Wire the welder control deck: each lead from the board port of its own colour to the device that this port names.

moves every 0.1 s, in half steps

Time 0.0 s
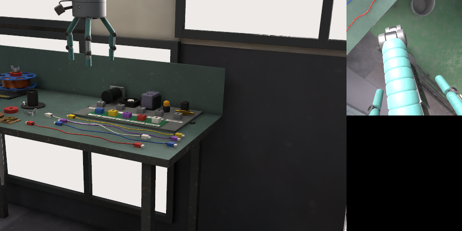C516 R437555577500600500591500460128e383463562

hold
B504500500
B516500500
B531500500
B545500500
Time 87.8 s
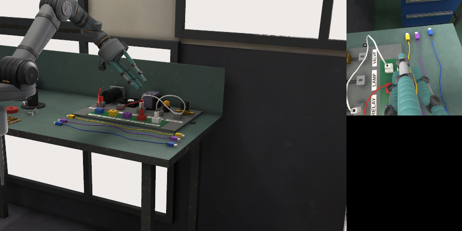C516 R469590665567569473511455411031e397517635

R523500473475474505500
R521500472473476504500
R521500472473476504500
R523500473472476506500
R524500472472476506500
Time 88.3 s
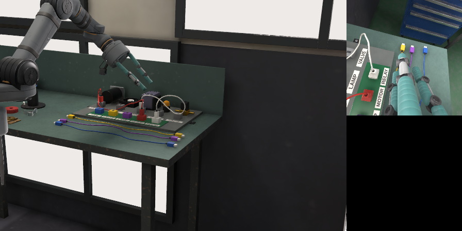C516 R475590658570566473533436431031e399515631

R524502472472476506500
R523502473472476506500
R522500475472476506500
R523500473473476504529
R524502472473476504500
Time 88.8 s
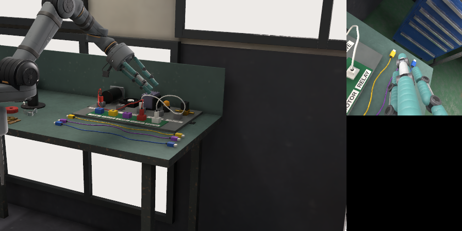C516 R481590650573562473550424459032e401514627

R523506473472478506500
R520510474472478506500
R520514474470478505500
R519516476470478505500
R518520478472478506500
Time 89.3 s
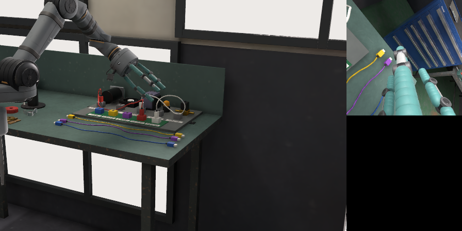C516 R487593643576559472559420492060e405514624

R515526483472478506500
R513528484470478505500
R511532488470478507500
R509532491470478507500
R506534492470480505500
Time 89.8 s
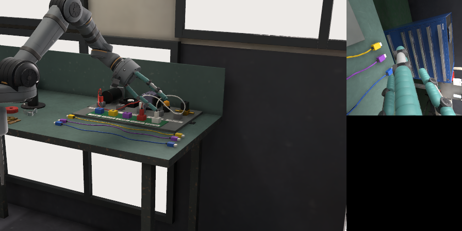C516 R490601639578556472562427527060e408518626

R504536493470480505500
R503536495470480505500
R503534495470480507500
R505534496470480507500
R505536496470480505500
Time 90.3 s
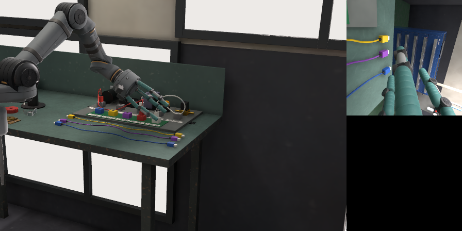C516 R491610638580553472558443558060e411524630

R503544495470480505500
R504548493473484504500
R505548494485490503500
R505542494495496502500e513536500
R503524495e507520499
